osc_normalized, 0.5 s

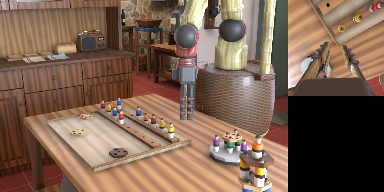R 466 395 128, 0 1 -100, -27 -96 -1, 34. Base. Camera 982 1478 537, -30 -91 -28, -95 32 -2

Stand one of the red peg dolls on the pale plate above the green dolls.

[0.308, -0.659, -0.043, 0.008, 0.007, 0.156, 0.48, 0.000, 0.000, 0.000]
